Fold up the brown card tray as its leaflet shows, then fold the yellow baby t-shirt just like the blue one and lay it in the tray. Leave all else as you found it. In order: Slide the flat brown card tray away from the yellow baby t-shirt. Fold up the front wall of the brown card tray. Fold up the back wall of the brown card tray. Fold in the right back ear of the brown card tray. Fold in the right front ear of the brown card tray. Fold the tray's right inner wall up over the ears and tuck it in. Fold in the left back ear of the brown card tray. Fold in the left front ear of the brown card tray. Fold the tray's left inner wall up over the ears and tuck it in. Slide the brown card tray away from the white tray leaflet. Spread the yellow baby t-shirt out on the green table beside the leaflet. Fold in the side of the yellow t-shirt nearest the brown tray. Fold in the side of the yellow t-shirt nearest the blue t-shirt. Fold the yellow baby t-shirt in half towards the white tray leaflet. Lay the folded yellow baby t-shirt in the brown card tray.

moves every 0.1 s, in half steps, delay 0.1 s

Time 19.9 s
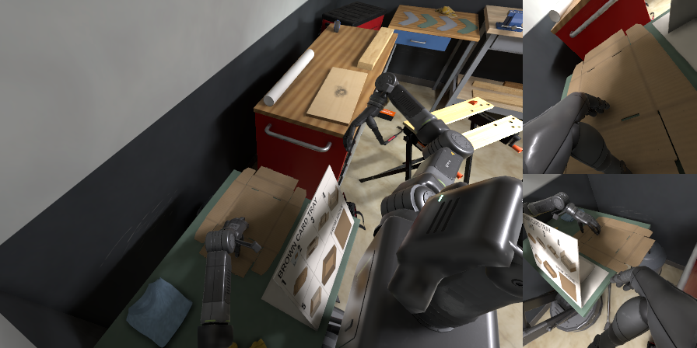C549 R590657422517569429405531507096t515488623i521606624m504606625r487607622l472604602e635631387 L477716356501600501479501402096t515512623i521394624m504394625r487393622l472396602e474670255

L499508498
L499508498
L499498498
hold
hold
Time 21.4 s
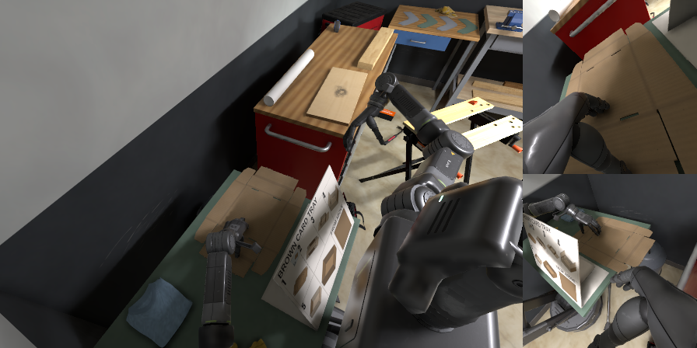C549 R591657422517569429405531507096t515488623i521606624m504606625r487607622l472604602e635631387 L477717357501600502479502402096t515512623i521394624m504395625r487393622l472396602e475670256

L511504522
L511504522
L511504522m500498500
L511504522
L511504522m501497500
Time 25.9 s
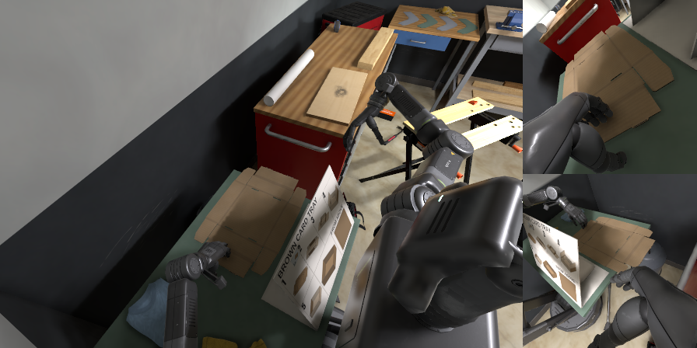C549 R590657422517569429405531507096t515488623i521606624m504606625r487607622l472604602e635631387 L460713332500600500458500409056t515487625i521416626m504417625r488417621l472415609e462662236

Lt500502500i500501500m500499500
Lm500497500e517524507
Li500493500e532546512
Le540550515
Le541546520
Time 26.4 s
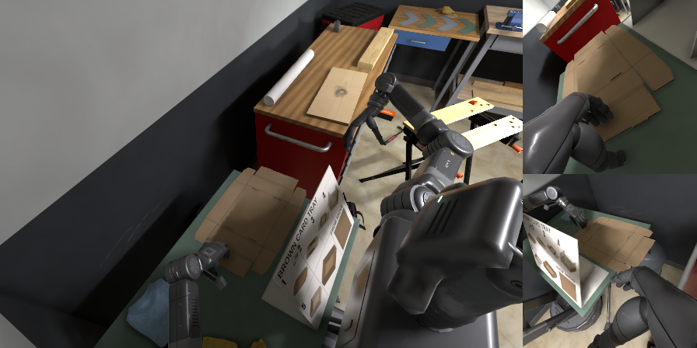C549 R590657422517569429405531507096t515488623i521606624m504606625r487607622l472604602e635632387 L460713332501600500458500409056t515489625i521417625m504417625r488417621l472415609e468669238

L500498500e542544524
Le544540525
Le544536528
Le546534531
Le545528533
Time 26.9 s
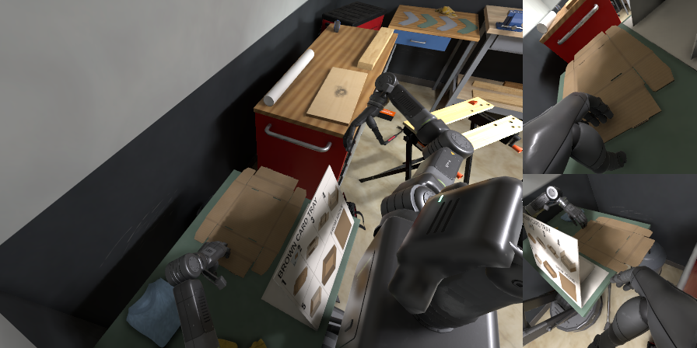C549 R590657422517569429405531507096t515488623i521606624m504606625r487607622l472604602e635632387 L460713332501600500458500409057t515489625i521417625m504417625r488417621l472415609e479680244

L499498498
hold
hold
hold
hold
L487500482500502500500
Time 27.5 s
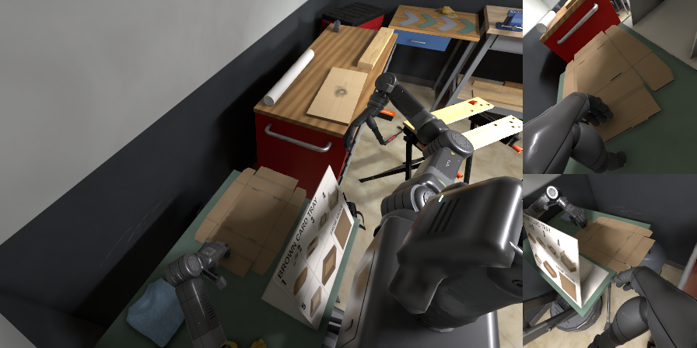C549 R590657422517569429405531507096t515488623i521606624m504606625r487607622l472604602e635631387 L460713332500600500458500409057t515489625i521417625m504417625r488417621l472415609e482682246

L475502463500506500500e478492469
L469504453501506502500e476492460
L470504454501506502500
L482506473502504499500
L494508490
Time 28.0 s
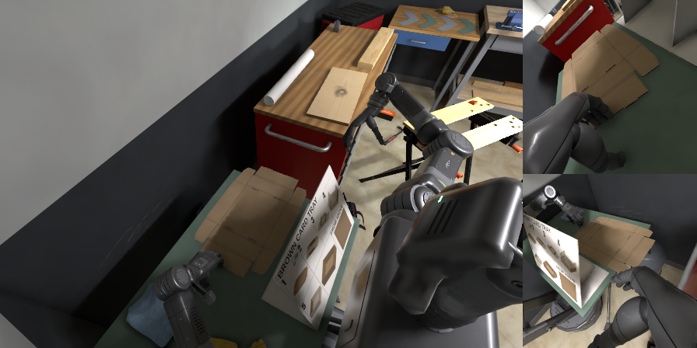C549 R590657422517569429405531507096t515488623i521606624m504606625r487607622l472604602e635631387 L454714323500600500454500411057t515489625i521417625m504417625r488417621l472415609e478680238

L500510500
L500510500
hold
hold
hold
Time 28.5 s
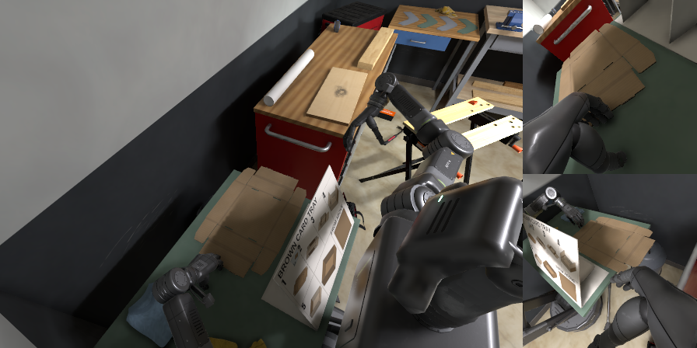C549 R590657422517569429405531507096t515488623i521606624m504606625r487607622l472604602e635631387 L454716323500600500454500411057t515489625i521417625m504417625r488417621l472415609e479681238

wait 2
L500500503
L502500506
L504502507
L504502507
L502502506
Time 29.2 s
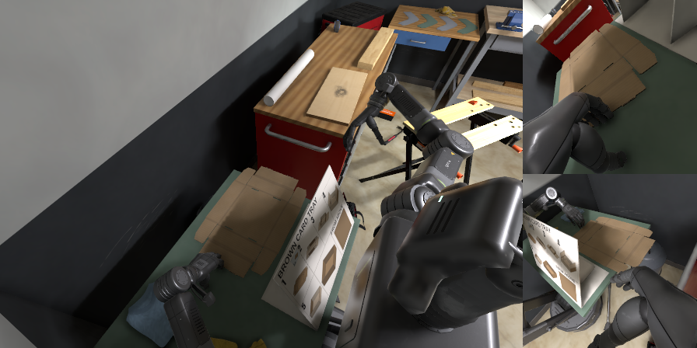C549 R590657422517569429405531507096t515488623i521606624m504606625r487607622l472604602e635631387 L454717324500600500454500411057t515489625i521417625m504417625r488417621l472415609e479681240

L502500509
L506502513
L510502520
L513500523
L514500525t500499500
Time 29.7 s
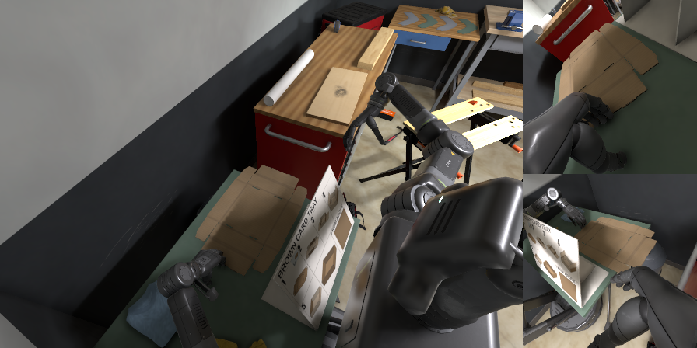C549 R591657422517569429405531507096t515488623i521606624m504606625r487607622l472604602e635631387 L456717328500600500454500411058t515490624i521418625m504418625r488417621l472415609e480681243

L511500525
L511500525i500499500m500499500
L511500522t500499500
L511500522
L513500523
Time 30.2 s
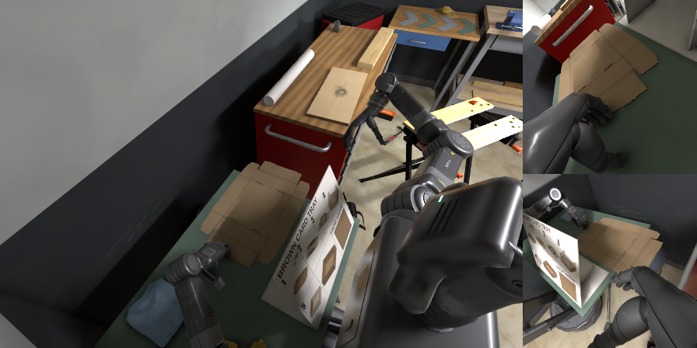C549 R590657422517569429405531507096t515488623i521606624m504606625r487607622l472604602e635631387 L460717335500600500454500411057t515490624i521417625m504417625r488417621l472415609e481680248

L513500523
L513500523
L511500525
L510500523
L511500522t500498500
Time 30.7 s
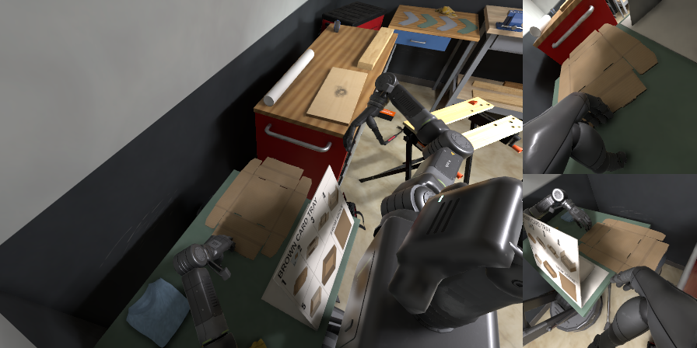C549 R591657422517569429405531507096t515488623i521606624m504606625r487607622l472604602e635631387 L463717341500600500454500411057t515490624i521417625m504417625r488417621l472415609e482679253

L506500513
hold
hold
hold
R491510492506498510500 L498486494t500505499i500494500m500494500r500494500l500495500
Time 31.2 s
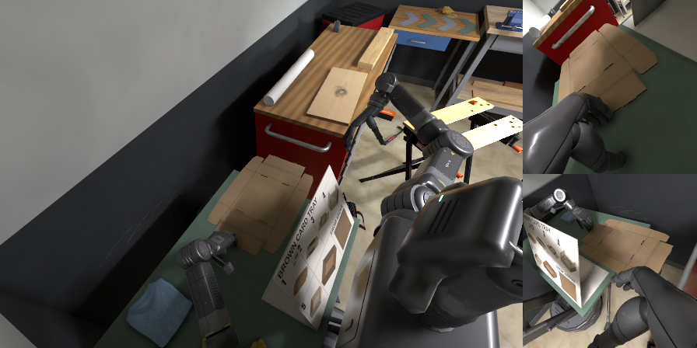C549 R590657422517569429405531507096t515488623i521606624m504606625r487607622l472604602e635632387 L465717344500600500454500411057t515489624i521417625m504417625r488417621l472415609e483678255

R482522489516494521500e508536485 L499476496t500503499i500497500m500497500r500497500l500497500
R481526487518492527500e510544478 L510480515500496500500t500509500i500493500m500493500r500492500l501496500
R481526487518492527500 L526492538500490500500t500503500i500499500m500499500r500499500e504492523
R481528487517494525500 L535498552500488500500t500507501i500494500m500494500r500494500l501496499e498486525
R479528489517494525500 L535500552500488500500t500501500i500499500m500499500r500499500l500498499e490480522
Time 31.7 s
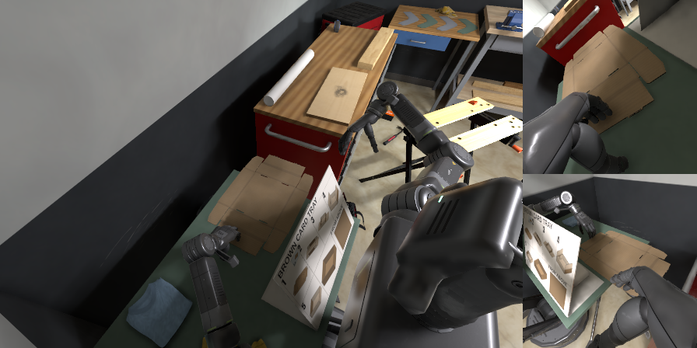C549 R586665420505581441400509504096t515488623i521606624m504606625r487607622l472604602e638641382 L469714350500600500459500409070t515496624i521411625m504411625r488410622l473409608e482677258

R481526487518494527500 L534500550503488500500t500506500i500493500m500493500r500493500l499494498e489476523
R480526486518492527500 L532500549503488500500t500502500i500498500m500497500r500497500l499497499e490474525
R480528486517492525500 L534498547502488499500t500508500i500492500m500492500r500492500l499493497e492472531
R481528487517494525500 L535500549502488499500t500502500i500498500m500498500r500498500l500499499e494470535
R482528489518494527500 L535500552502488499500t500506500i500494500m500493500r500494500l500495498e498468540
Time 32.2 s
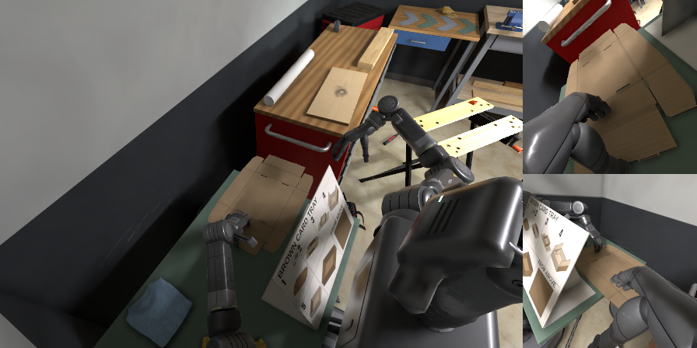C549 R580673418488588455401485497096t515488623i521606624m504606625r487607622l472604602e640650375 L479714364500600501469501405087t515504624i521402626m504403625r488402622l472402606e480670265

R481528487518494527500 L534500550500488500500t500503500i500498500m500497500r500497500l500498499e502466541
R481528487517494525500 L535498549501490502500t500508499i500493499m500492500r500492500l500493496e504464544
R481528487517492525500 L533498546503490500500i500494499m500494500r500494500l500493496e507466542
R481530487517492525500 L518500527502492499500e505478527
R481530487518494527500 L505500509
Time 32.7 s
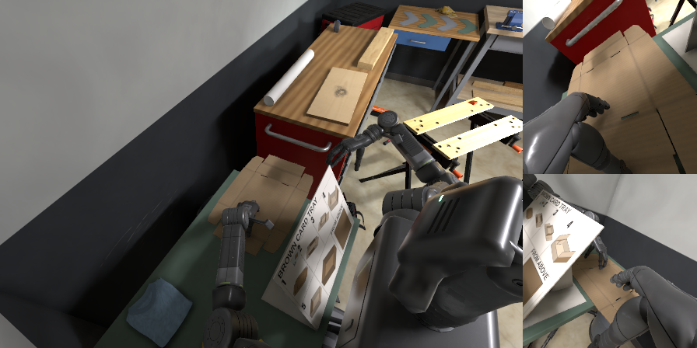C549 R574682415469589468408463486096t515488623i521606624m504606625r487607622l472604602e639661368 L487714376500600501478501402096t515511623i521395625m504394625r488394622l473398604e480661275

R481528487518494527500
R481528487518492524500 Ll499498499
R481530487518492524500
R482530489517494525500
R482532489517494525500
